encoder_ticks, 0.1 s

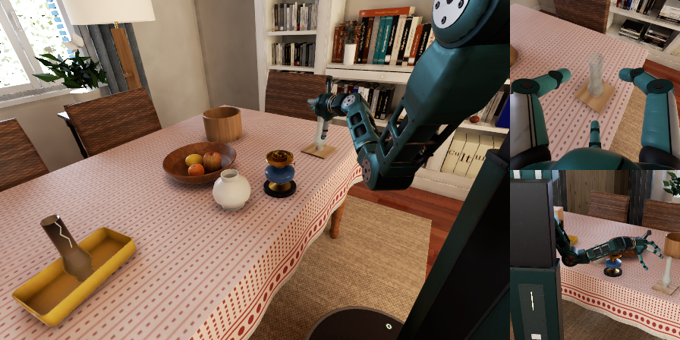R joints 83 18 94 46 -41 90, 193 -605 966, 2 -85 -53, -87 25 -43, 112, tips 0 -50 152, 43 25 153, -80 46 150. Torso joints 665. Base. Camera 300 371 1296, 16 -84 -52, -99 -15 -6
2994,2253,3120,2575,1582,3072,112,0,-50,152,43,25,153,-80,46,150,665,0,0,2048

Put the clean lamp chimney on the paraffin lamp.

2997,2256,3110,2576,1588,3069,112,0,-51,152,43,25,153,-79,45,150,665,0,0,2048
